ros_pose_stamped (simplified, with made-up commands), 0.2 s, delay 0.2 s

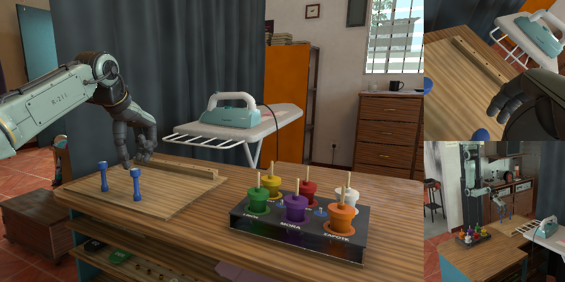R 390 272 125, 0 0 -100, 75 66 0, 46, tips 20 24 149, 31 88 150, 8 89 150, -14 48 80. Base. Camera 251 -484 349, 42 87 -23, 90 -44 -1
pose: {position: {x: 0.3904, y: 0.2722, z: 0.1251}, orientation: {x: 0.413, y: 0.911, z: -0.001, w: 0.002}}
gripper: {position: 0.0456}
thumb: {thumb_x: 0.0197, thumb_y: 0.0239, thumb_z: 0.1485}
index: {index_x: 0.0311, index_y: 0.0882, index_z: 0.1497}
middle: {middle_x: 0.0079, middle_y: 0.0890, middle_z: 0.1503}
ring: {ring_x: -0.0137, ring_y: 0.0484, ring_z: 0.0796}
base: {forward: 0.0000, left: 0.0000, turn_left: 0.000}

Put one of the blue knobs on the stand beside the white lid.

pose: {position: {x: 0.3897, y: 0.2720, z: 0.1202}, orientation: {x: 0.413, y: 0.911, z: 0.000, w: 0.002}}
gripper: {position: 0.0440}
thumb: {thumb_x: 0.0197, thumb_y: 0.0247, thumb_z: 0.1485}
index: {index_x: 0.0305, index_y: 0.0867, index_z: 0.1499}
middle: {middle_x: 0.0080, middle_y: 0.0860, middle_z: 0.1493}
ring: {ring_x: -0.0135, ring_y: 0.0485, ring_z: 0.0790}
